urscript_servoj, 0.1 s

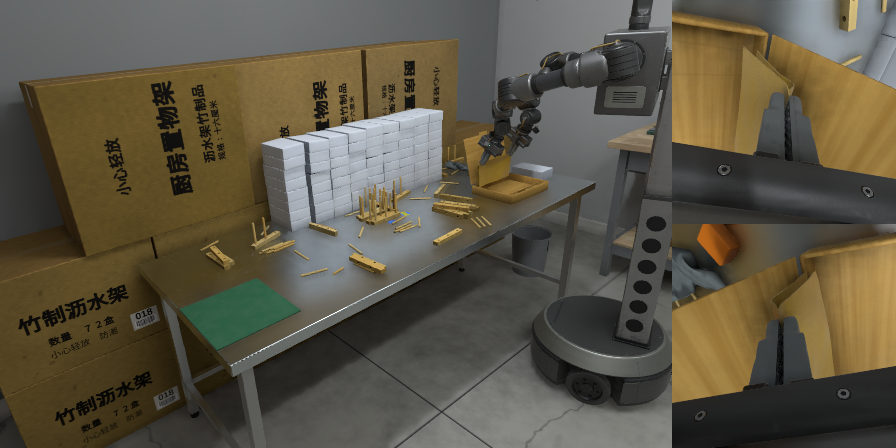R joints 80 31 -122 103 -55 -43 89, 528 -278 916, 42 -15 -89, -84 30 -45, 2. L joints 75 -9 -112 61 -48 -25 49, 599 -76 916, 42 -15 -89, 84 -30 45, 2. Torso joints 900. Base. Camera -90 2067 1549, 55 -74 -39, -82 -57 -7
servoj([1.4041, 0.5480, -2.1311, 1.8041, -0.9561, -0.7444, 1.5462]) # right
rq_move(249) # right
servoj([1.3010, -0.1574, -1.9621, 1.0701, -0.8423, -0.4378, 0.8488]) # left
rq_move(249) # left
set_torso([0.900])
set_base([0.000, 0.000, 0.0000])

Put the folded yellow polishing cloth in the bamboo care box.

servoj([1.3788, 0.5541, -2.1350, 1.7353, -0.8735, -0.7308, 1.4471]) # right
rq_move(248) # right
servoj([1.2691, -0.1951, -1.9819, 0.9473, -0.7902, -0.3922, 0.7824]) # left
rq_move(250) # left
set_base([0.000, 0.000, -0.0002])
